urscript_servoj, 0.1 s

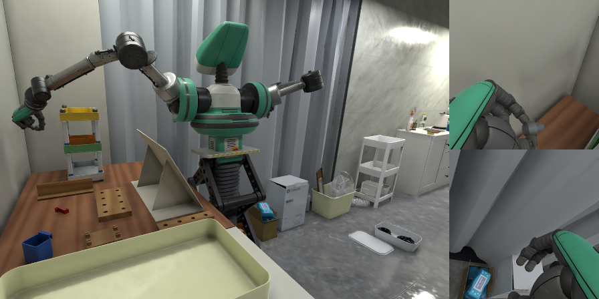R joints 65 137 -61 128 -85 47 -153, 303 -524 296, 1 -1 -100, 91 -41 1, 36, tips 15 21 124, 24 73 126, 6 73 126, -10 40 66, -21 39 60. L joints 41 142 -88 90 12 31 153, 186 745 293, 51 -23 -83, -41 -91 0, 7, tips 15 -32 124, 15 -63 125, 7 -45 62, -10 -43 56, -22 -42 51. Torso joints 272. Base. Camera -1011 601 479, 83 -50 -25, -51 -86 4
servoj([1.1352, 2.3864, -1.0626, 2.2331, -1.4794, 0.8272, -2.6738]) # right
rq_move(159) # right
set_thumb([0.015, 0.021, 0.124]) # right
set_index([0.024, 0.073, 0.126]) # right
set_middle([0.006, 0.073, 0.126]) # right
set_ring([-0.010, 0.040, 0.066]) # right
set_little([-0.021, 0.039, 0.060]) # right
servoj([0.7216, 2.4733, -1.5281, 1.5721, 0.2119, 0.5328, 2.6626]) # left
rq_move(235) # left
set_thumb([0.015, -0.032, 0.124]) # left
set_index([0.015, -0.063, 0.125]) # left
set_middle([0.007, -0.045, 0.062]) # left
set_ring([-0.010, -0.043, 0.056]) # left
set_little([-0.022, -0.042, 0.051]) # left
set_torso([0.272])
set_base([0.000, 0.000, 0.0000])

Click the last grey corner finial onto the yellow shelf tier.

servoj([1.1323, 2.3840, -1.0676, 2.2339, -1.4845, 0.8227, -2.6705]) # right
rq_move(160) # right
set_thumb([0.015, 0.022, 0.124]) # right
set_ring([-0.010, 0.040, 0.065]) # right
servoj([0.5750, 2.4737, -1.3627, 1.4992, 0.1399, 0.6511, 2.7111]) # left
rq_move(255) # left
set_thumb([0.016, -0.047, 0.119]) # left
set_index([0.017, -0.050, 0.121]) # left
set_ring([-0.011, -0.043, 0.056]) # left
set_torso([0.274])
set_base([0.000, 0.000, 0.0001])
